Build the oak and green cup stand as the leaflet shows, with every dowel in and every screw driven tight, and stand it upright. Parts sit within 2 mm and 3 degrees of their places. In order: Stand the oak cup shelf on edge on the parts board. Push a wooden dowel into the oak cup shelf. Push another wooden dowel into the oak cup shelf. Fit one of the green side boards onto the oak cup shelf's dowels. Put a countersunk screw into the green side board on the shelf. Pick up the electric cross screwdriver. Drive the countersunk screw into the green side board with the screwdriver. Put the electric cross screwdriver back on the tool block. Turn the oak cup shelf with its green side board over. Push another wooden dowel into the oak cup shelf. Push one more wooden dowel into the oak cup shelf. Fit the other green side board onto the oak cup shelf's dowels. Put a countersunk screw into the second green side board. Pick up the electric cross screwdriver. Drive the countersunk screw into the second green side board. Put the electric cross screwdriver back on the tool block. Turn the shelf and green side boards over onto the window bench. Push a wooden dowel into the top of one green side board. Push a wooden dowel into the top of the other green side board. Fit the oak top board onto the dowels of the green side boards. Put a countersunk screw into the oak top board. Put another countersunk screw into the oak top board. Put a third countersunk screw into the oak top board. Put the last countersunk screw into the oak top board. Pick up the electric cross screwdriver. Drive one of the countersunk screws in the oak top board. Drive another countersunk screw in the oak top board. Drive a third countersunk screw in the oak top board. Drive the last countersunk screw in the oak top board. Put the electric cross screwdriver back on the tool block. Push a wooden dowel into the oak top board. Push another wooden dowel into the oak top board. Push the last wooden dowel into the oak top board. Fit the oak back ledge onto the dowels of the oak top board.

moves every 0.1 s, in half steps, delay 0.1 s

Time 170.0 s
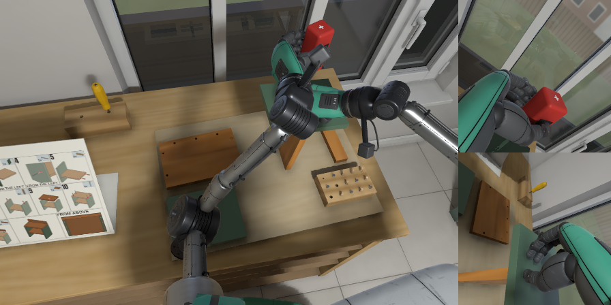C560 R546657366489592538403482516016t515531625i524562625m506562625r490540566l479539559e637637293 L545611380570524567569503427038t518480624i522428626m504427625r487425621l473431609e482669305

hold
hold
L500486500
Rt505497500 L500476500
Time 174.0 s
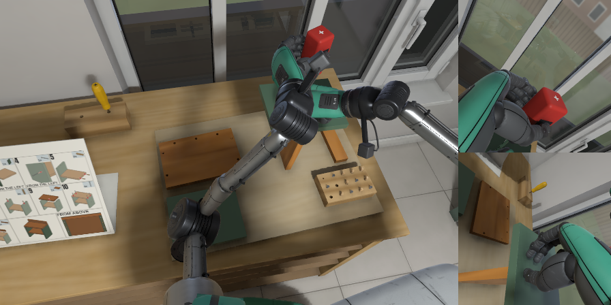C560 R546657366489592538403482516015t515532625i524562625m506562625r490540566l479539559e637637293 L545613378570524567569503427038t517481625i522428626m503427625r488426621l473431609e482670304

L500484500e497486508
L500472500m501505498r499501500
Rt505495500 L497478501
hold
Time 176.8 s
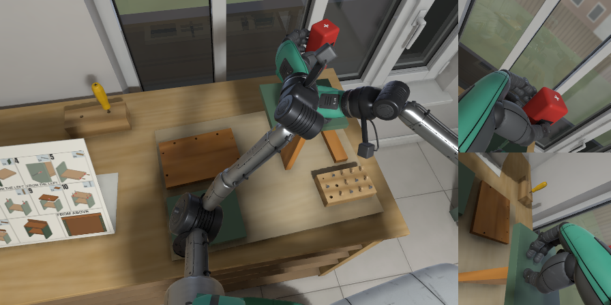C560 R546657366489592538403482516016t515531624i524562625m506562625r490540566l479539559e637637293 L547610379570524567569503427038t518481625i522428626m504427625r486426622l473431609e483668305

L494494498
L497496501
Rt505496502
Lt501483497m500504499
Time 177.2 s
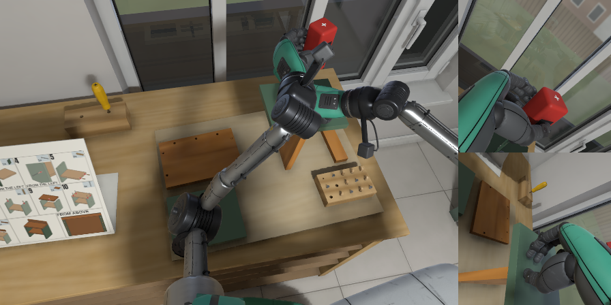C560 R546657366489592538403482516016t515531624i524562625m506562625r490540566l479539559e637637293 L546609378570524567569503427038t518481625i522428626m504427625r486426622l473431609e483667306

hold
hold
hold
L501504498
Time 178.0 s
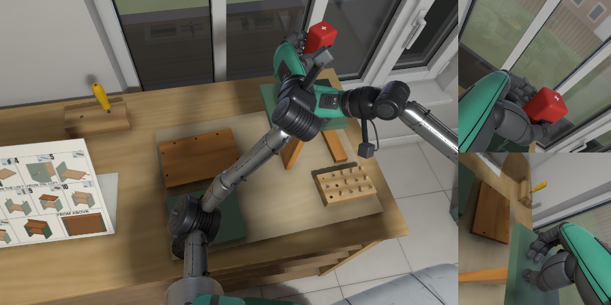C560 R546657366489592538403482516016t515531625i524562625m506562625r490540566l479539559e637637293 L546611378570524567569503427038t518481625i522428626m504427625r486426622l473431609e483669305

Rt504496501 L500510500
L499508502
L500510500
L498510499
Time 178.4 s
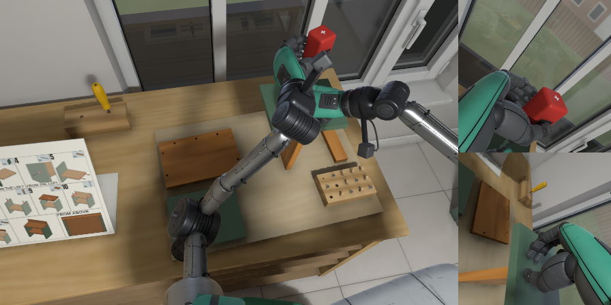C560 R546657366489592538403482516016t515531624i524562625m506562625r490540566l479539559e637637293 L546614378570524567569503427038t518481625i522428626m504427625r486426622l473431609e482670304

L500508500
hold
L500502500
hold
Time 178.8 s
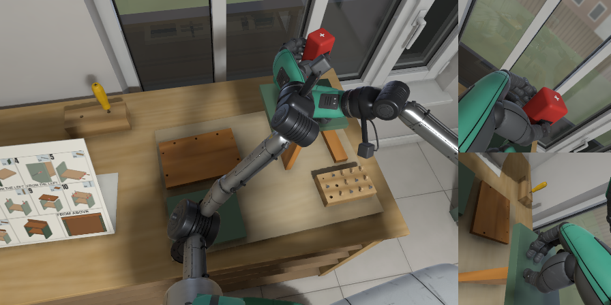C560 R546657366489592538403482516016t515531624i524562625m506562625r490540566l479539559e637637293 L546615378570524567569503427038t518481625i522428626m504427625r486426622l473431609e482671303

hold
Rt503497501
hold
L500496500
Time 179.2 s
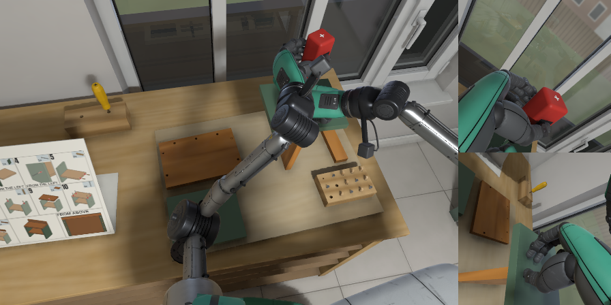C560 R546657366489592538403482516016t515531624i524562625m506562625r490540566l479539559e637637293 L546615378570524567569503427038t518481625i522428626m504427625r486426622l473431609e482672303

L500484500
L500472500
L500476500e501482510
hold
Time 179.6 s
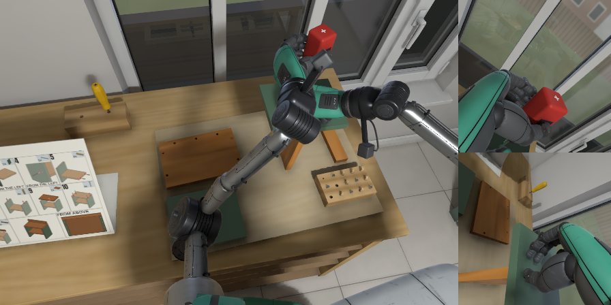C560 R546657366489592538403482516015t515531624i524562625m506562625r490540566l479539559e637637293 L546612378570524567569503427038t518481625i522428626m504427625r486426622l473431609e483670304

Lt500484497
hold
hold
hold
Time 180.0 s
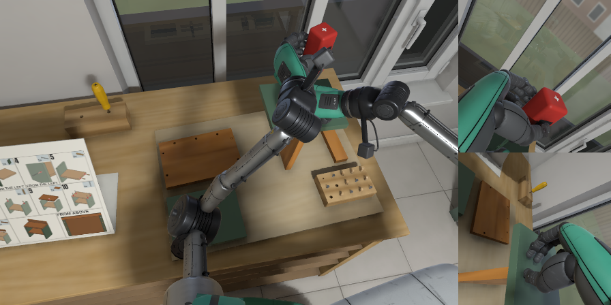C560 R546657366489592538403482516015t515531624i524562625m506562625r490540566l479539559e637637293 L546611378570524567569503427038t517481625i522428626m504427625r486426622l473431609e482669305

hold
hold
hold
hold
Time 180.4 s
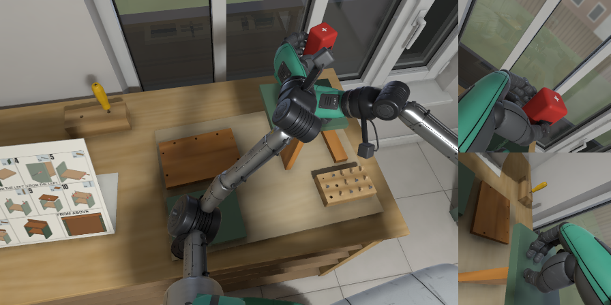C560 R546657366489592538403482516015t515531624i524562625m506562625r490540566l479539559e637637293 L546611378570524567569503427038t517481625i522428626m504427625r486426622l473431609e482669305

hold
Lt502484497
Rt503496501
hold
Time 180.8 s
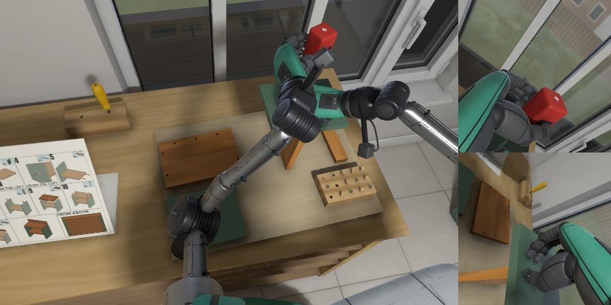C560 R546657366489592538403482516016t515531624i524562625m506562625r490540566l479539559e637637293 L546611378570524567569503427038t517481625i522428626m504427625r486426622l473431609e482669305

L499498502
L501500506496500502500
L503502507495500504500
Rt503497501 L504506505496500502500
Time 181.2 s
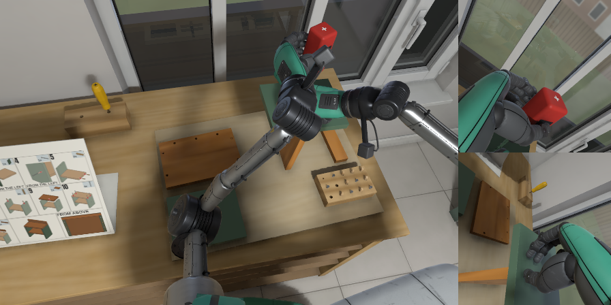C560 R546657366489592538403482516016t515531624i524562625m506562625r490540566l479539559e637637293 L546612379570526567569503427038t517481625i522428626m504427625r486426622l473431609e483668305

L502510501
L500510500
L500510500
L499510502
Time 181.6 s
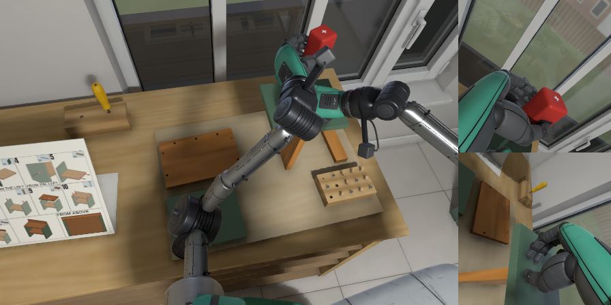C560 R546657366489592538403482516016t514531624i524562625m506562625r490540566l479539559e637637293 L547614379570527567569502427038t517481625i522428626m504427625r486426622l473431609e483669305

L499510502
hold
Rt504498501
hold
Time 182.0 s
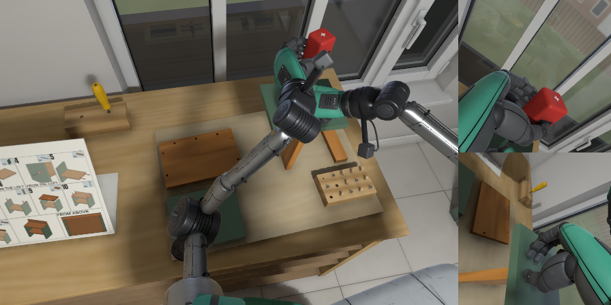C560 R546657366489592538403482516016t514531624i524562625m506562625r490540566l479539559e637637293 L547615379570527567569502427038t517481625i522428626m504427625r486426622l473431609e482670304

hold
Lt503483496
hold
L500496500
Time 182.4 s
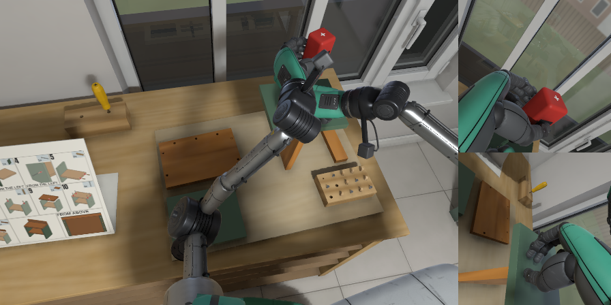C560 R546657366489592538403482516015t515532624i524562625m506562625r490540566l479539559e637637293 L547615379570527567569502427038t518480625i522428626m504427625r486426622l473431609e482670304

L500482500
Rt503496501 L500470500t501484497
L500476500
L500490500
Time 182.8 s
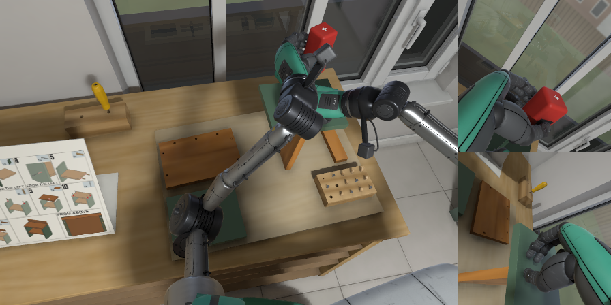C560 R546657366489592538403482516015t515532624i524562625m506562625r490540566l479539559e637637293 L547612379570527567569502427038t518480625i522428626m504427625r486426622l473431609e483668305

hold
hold
hold
hold
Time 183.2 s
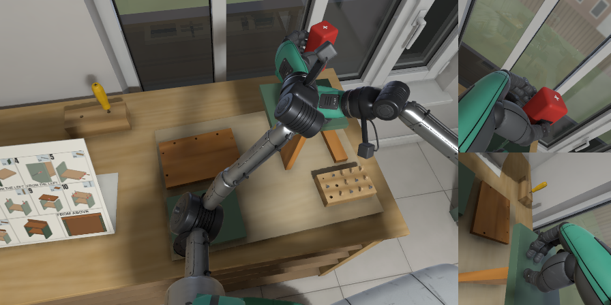C560 R546657366489592538403482516015t515531624i524562625m506562625r490540566l479539559e637637293 L547611379570527567569502427038t518480625i522428626m504427625r486426622l473431609e484667306

hold
hold
hold
hold
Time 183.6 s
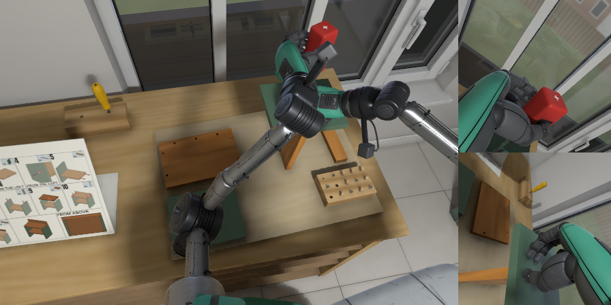C560 R546657366489592538403482516015t515531624i524562625m506562625r490540566l479539559e637637293 L547611379570527567569502427038t518480625i522428626m504427625r486426622l473431609e484667306

hold
hold
hold
hold
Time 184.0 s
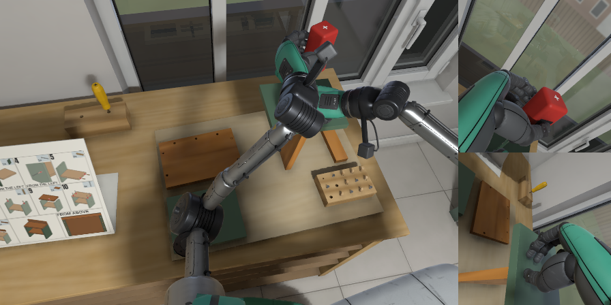C560 R546657366489592538403482516015t515531624i524562625m506562625r490540566l479539559e637637293 L547611379570527567569502427038t518480625i522428626m504427625r486426622l473431609e484667306

hold
hold
hold
hold
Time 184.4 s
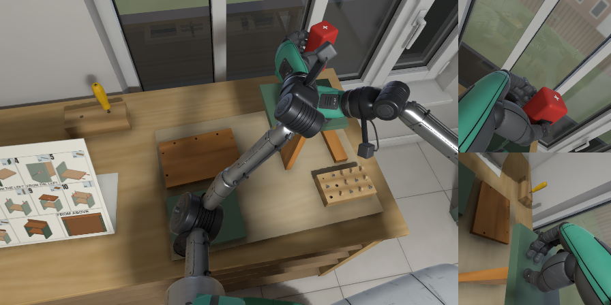C560 R546657366489592538403482516015t515531624i524562625m506562625r490540566l479539559e637637293 L547611379570527567569502427038t518480625i522428626m504427625r486426622l473431609e484667306

hold
hold
hold
Rt503496500
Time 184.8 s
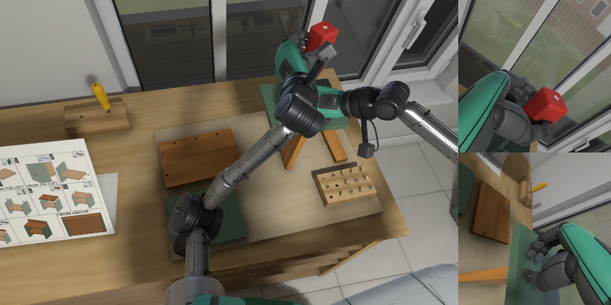C560 R546657366489592538403482516015t515531624i524562625m506562625r490540566l479539559e637637293 L547611379570527567569502427038t518480625i522428626m504427625r486426622l473431609e484667306

hold
hold
hold
hold
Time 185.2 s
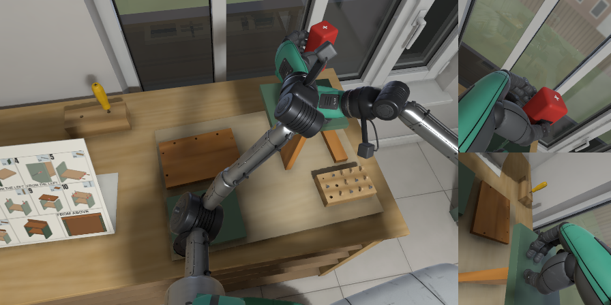C560 R546657366489592538403482516016t515530624i524562625m506562625r490540566l479539559e637637293 L547611379570527567569502427038t518480625i522428626m504427625r486426622l473431609e484667306

Rt503498501
hold
hold
Rt503498501
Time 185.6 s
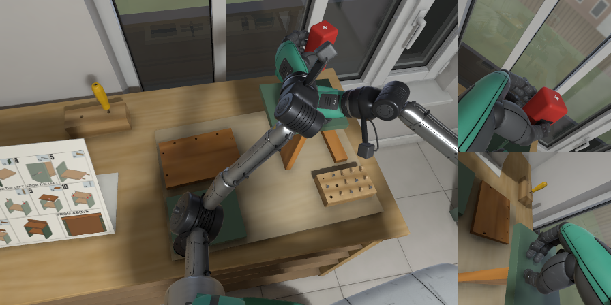C560 R546657366489592538403482516016t515531624i524562625m506562625r490540566l479539559e637637293 L547611379570527567569502427038t518480625i522428626m504427625r486426622l473431609e484667306

hold
Lt500484497m499504499r501502500
hold
hold
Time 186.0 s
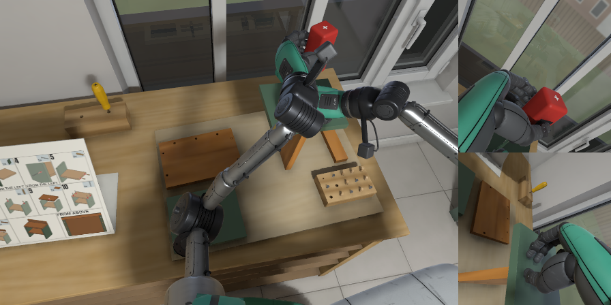C560 R546657366489592538403482516015t515532624i524562625m506562625r490540566l479539559e637637293 L547611379570527567569502427038t518480625i522428626m504427625r486426622l473431609e484667306

Rt503498502
hold
hold
Rt503497501
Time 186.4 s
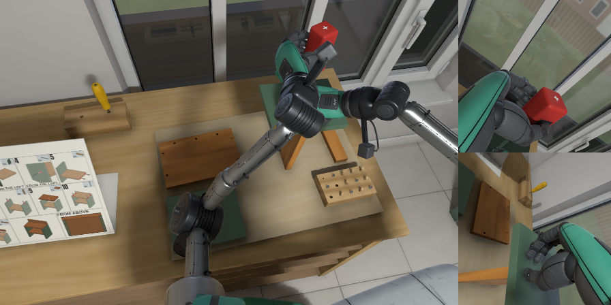C560 R546657366489592538403482516014t515532625i524562625m506562625r490540566l479539559e637637293 L547611379570527567569502427038t517480625i522428626m503427625r486426622l473431609e484667306

hold
hold
Rt503496500
hold
